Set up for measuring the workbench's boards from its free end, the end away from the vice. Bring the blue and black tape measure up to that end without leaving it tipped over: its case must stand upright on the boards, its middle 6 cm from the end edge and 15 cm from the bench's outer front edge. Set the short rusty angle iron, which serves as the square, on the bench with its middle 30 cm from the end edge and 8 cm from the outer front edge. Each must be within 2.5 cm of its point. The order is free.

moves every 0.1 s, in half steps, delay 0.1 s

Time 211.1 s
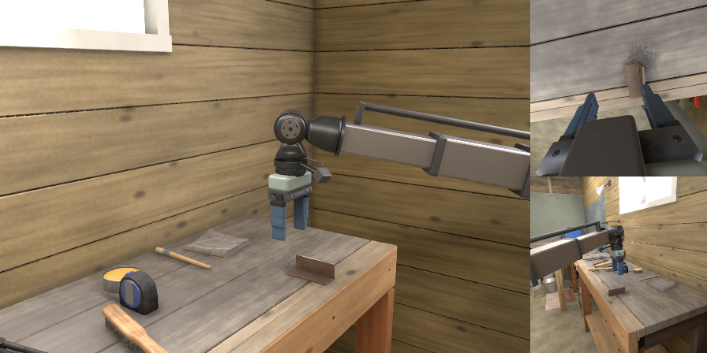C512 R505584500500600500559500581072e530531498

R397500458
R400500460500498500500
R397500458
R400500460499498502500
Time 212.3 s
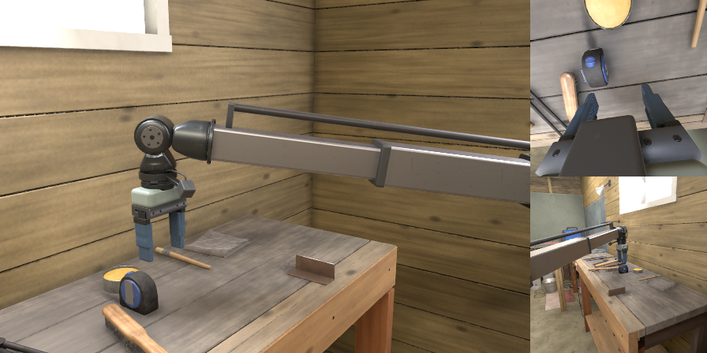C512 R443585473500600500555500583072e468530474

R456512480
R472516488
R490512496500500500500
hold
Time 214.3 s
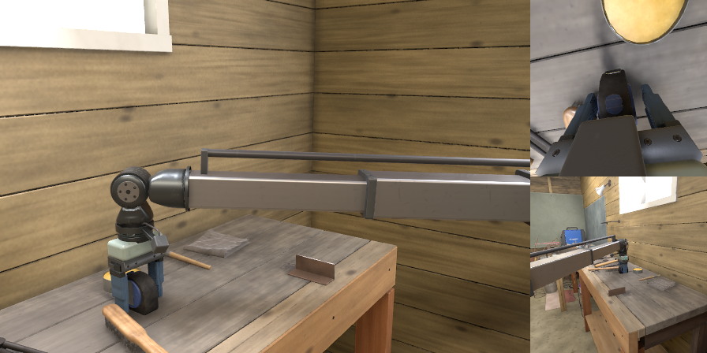C512 R436608470500600500559500581072e461552472

R500500500500500500460
hold
R500500500500500500460
R500500500500500500460
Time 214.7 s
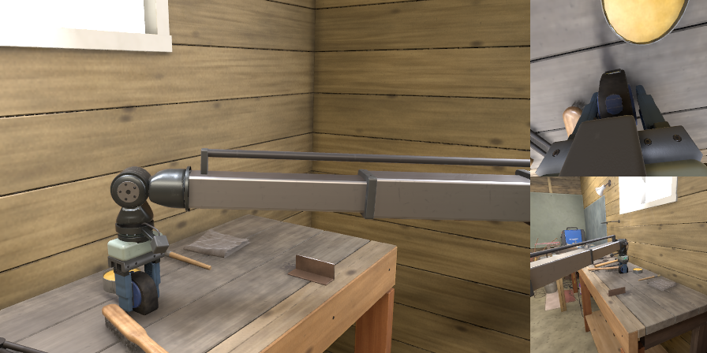C512 R436608470500600500559500581046e461552472

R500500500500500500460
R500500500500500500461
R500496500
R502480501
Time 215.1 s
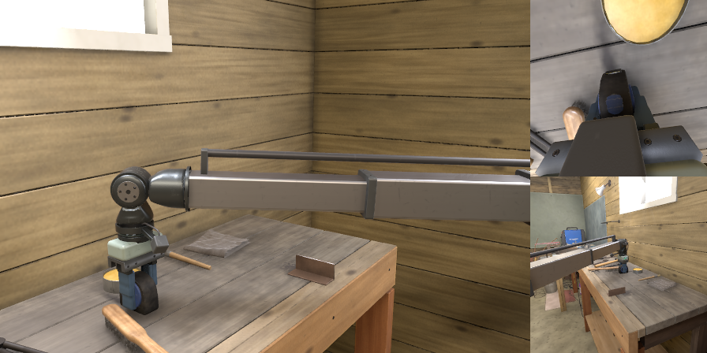C512 R436608470500600500559500581038e461551472

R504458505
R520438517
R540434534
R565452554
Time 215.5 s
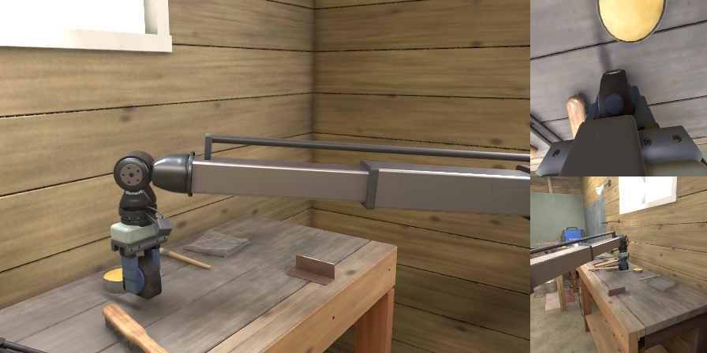C512 R440597474500600500559500581039e465542475

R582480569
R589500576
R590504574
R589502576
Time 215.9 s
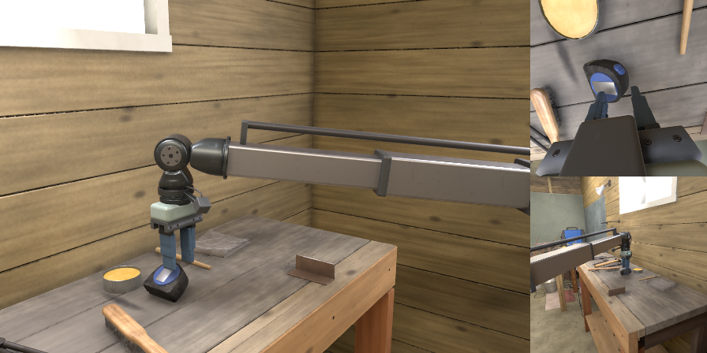C512 R458595489500600500559500581037e483540489

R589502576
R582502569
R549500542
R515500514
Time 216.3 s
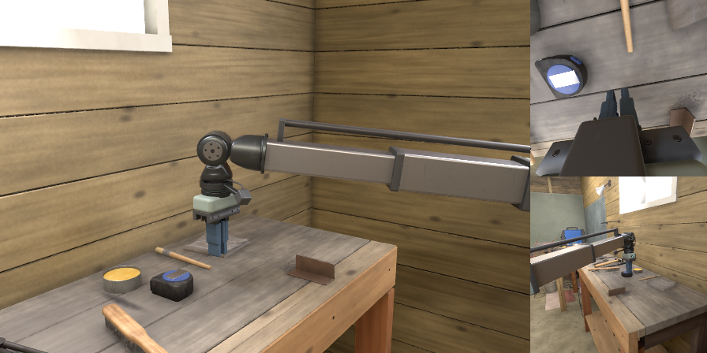C512 R473595503500600500559500581001e498540501

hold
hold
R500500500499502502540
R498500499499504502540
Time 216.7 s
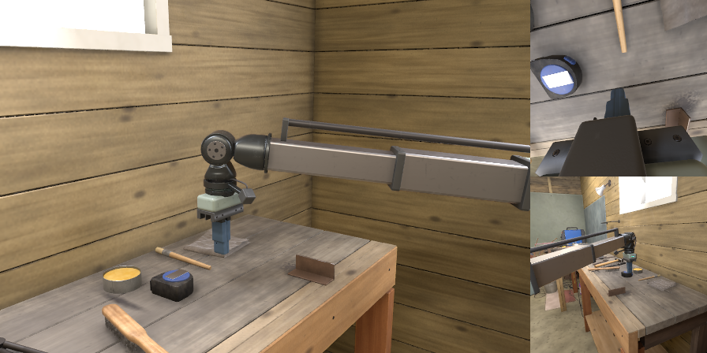C512 R473595503500600500560501580000e498540501

R497498498496508502540
R493498496494512501540
R492498498493516503540
R490498496492520505540
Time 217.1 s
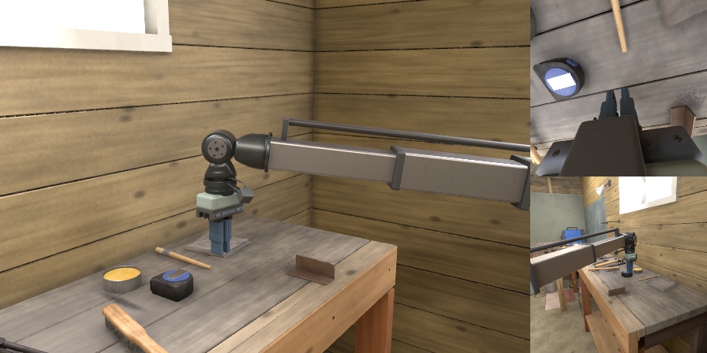C512 R472595502498600496566504575019e498540503

R490498496490526505540
R489498495487530506540
R487498494484532507540
R485496493482532506540
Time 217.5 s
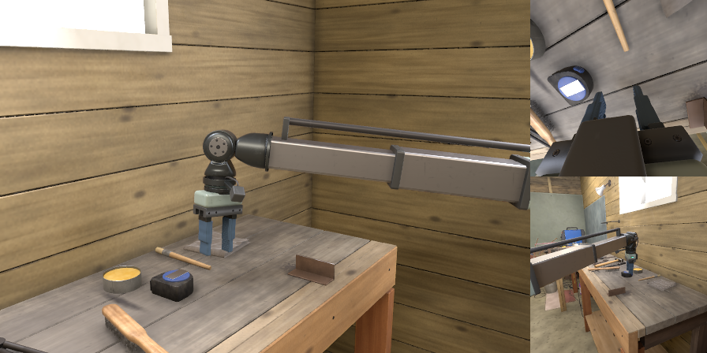C512 R470594501492599488579513559055e499540506

R485498493482534506539
R484498492483534504500
R484498492482534503500
R481498493480534502500
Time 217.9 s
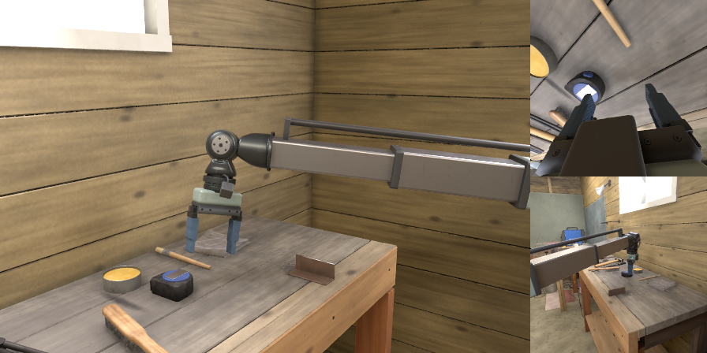C512 R466594500486597479591522536091e500541509

R481498493480534502500
R484498492481532500500
R485500493479532499500
R485500493478532498500
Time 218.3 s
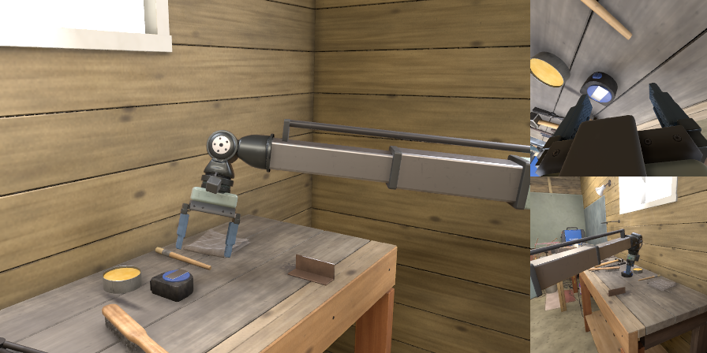C512 R463593498479593469596525510094e500542513

R485500493478532498500
R485500493478532498500
R487500494478530498500
R489500495477530495500
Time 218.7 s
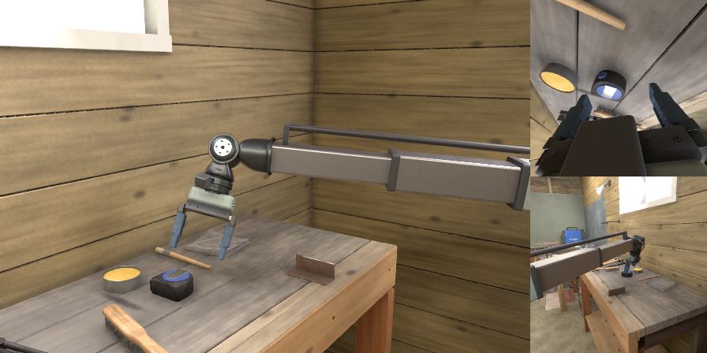C512 R460593497473587460596522483094e500545516

R490500494475530494500
R489498495475530494500
R490498496477526495500
R490498496478524494500
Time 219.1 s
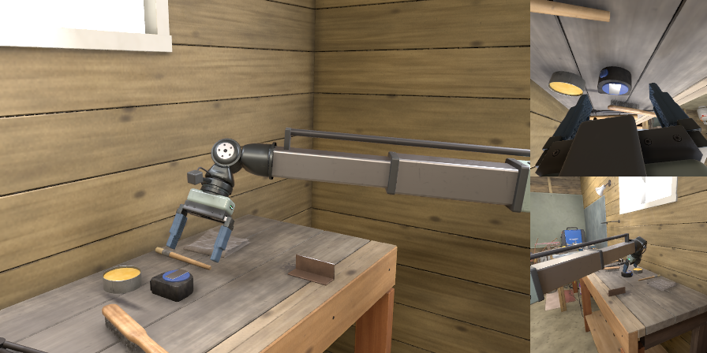C512 R458593496467581452591513460094e501548520

R493500496480522495500
R493500496483518494500
R495500497486514496500
R494500499489510498500
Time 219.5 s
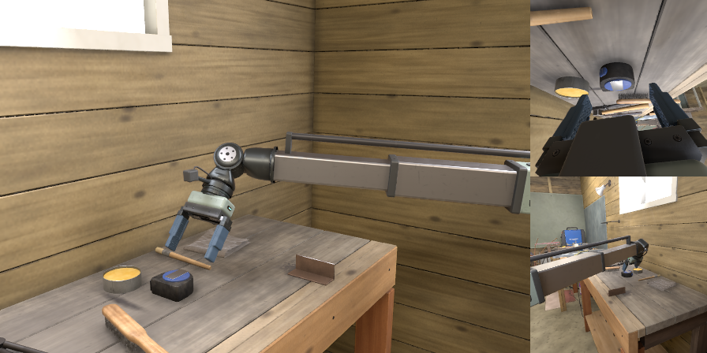C512 R456593495464576446585503447094e502551522

R497500498492506498500
R497500498497504498500
R498500499498502499500
hold
